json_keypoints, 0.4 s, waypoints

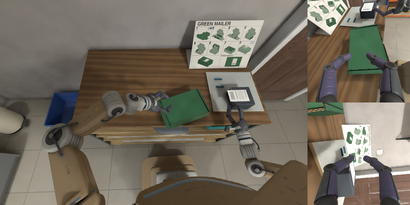R 443 -302 123, 100 6 2, -1 -15 99, 22, tips 0 -19 146, 0 19 147. L 468 49 169, 29 -73 -61, -95 -27 -13, 37, tips 0 27 146, 0 -26 146. Base. Camera 168 145 810, 42 -3 -91, -6 -100 0
{"right": {"points": [323.4, -308.9, 121.4, 443.3, -298.5, 102.5, 443.0, -304.9, 143.9], "thumb": [0.0, -19.4, 146.1], "index": [0.0, 19.1, 146.7]}, "left": {"points": [432.5, 136.6, 242.6, 440.2, 41.0, 165.0, 494.8, 56.3, 172.7], "thumb": [0.0, 27.4, 146.3], "index": [0.0, -26.4, 146.5]}, "base": [0.0, 0.0, 0.000]}

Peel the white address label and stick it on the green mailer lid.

{"right": {"points": [340.7, -280.9, 159.2, 441.6, -315.0, 100.1, 454.6, -319.3, 139.6], "thumb": [0.0, -20.1, 145.4], "index": [0.0, 19.7, 146.3]}, "left": {"points": [432.5, 137.6, 242.5, 440.1, 41.9, 164.9, 495.0, 57.4, 172.6], "thumb": [0.0, 27.7, 146.3], "index": [0.0, -26.8, 146.5]}}
